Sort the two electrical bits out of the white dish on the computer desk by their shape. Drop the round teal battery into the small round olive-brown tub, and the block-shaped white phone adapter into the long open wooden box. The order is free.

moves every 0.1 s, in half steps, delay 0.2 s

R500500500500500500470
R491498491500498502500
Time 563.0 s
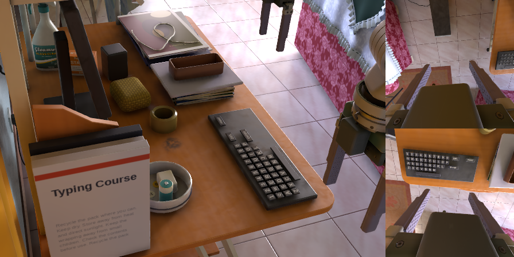C537 R554636518500600500466500594080e588569561 L558617364500600500466500594080e613557368

R478496478500494504500
R459492459498488506500
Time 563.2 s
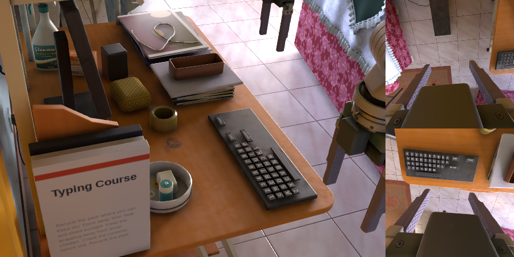C537 R554636517500600500466500594080e588569561 L558617364500600500466500594080e613557368

R443488441495482510500
R430484430493478511500
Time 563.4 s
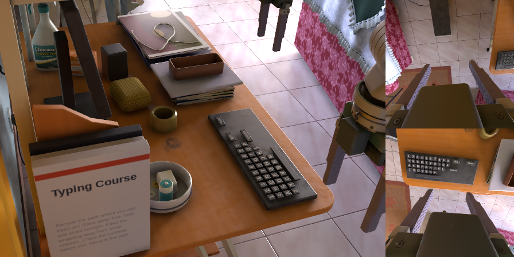C537 R551635515498600500463499593064e587571559 L558617364500600500466500594080e613557368

R424484426493478511500
R424484424493478511500
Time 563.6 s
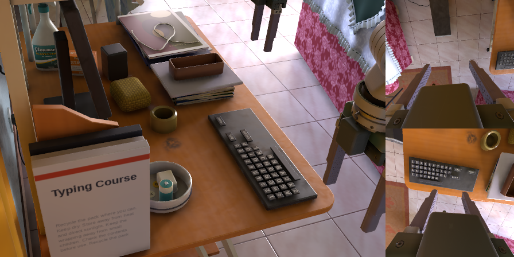C537 R545634508495600498457500590050e583574555 L558617364500600500466500594080e613557368

R424484424493478511500
R422484421493476511500
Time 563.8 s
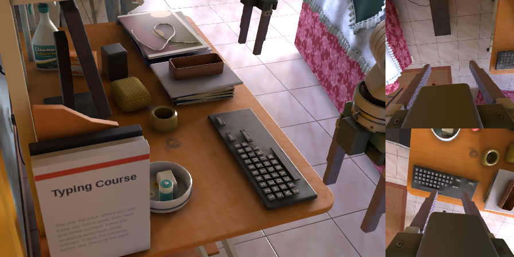C537 R537632500492600495450500586050e578577548 L558617364500600500466500594080e613557368

R424484424491476511500
R424484424491476511500
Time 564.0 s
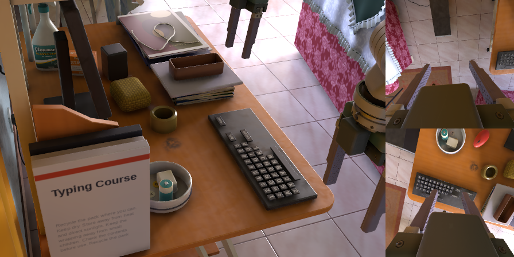C537 R529630492489599492443500582050e572579541 L558617364500600500466500594080e613557368

R422482423489478511500
R422484423489478511500
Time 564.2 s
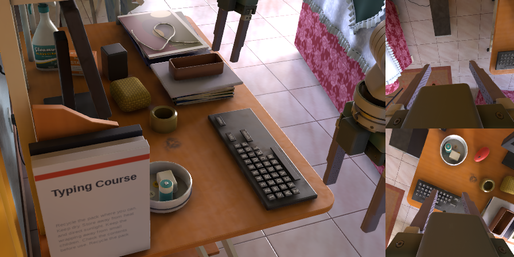C537 R521629484486598488436500576050e567579534 L558617364500600500466500594080e613557368

R424484424489478511500
R424484424489478511500
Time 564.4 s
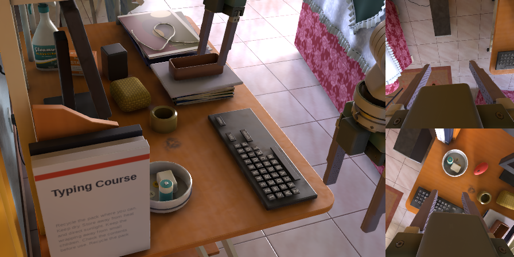C537 R513627476484597483430500571050e562577527 L558617364500600500466500594080e613557368

R426484428489478509500
R437488439489482507500
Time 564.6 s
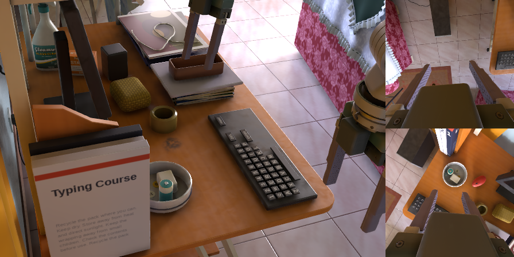C537 R505625468482596479424500565050e558575520 L558617364500600500466500594080e613557368

R452492454491486507500
R472496472
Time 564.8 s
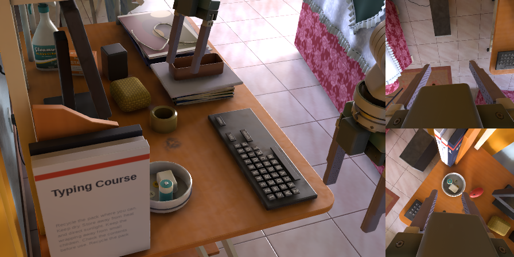C537 R498624461481595474419500558050e554571512 L558617364500600500466500594080e613557368

R487498489498498502500
hold
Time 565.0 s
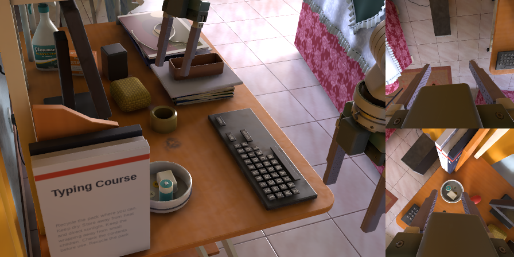C537 R493623457481594471416500555050e552566505 L558617364500600500466500594080e613557368

hold
hold
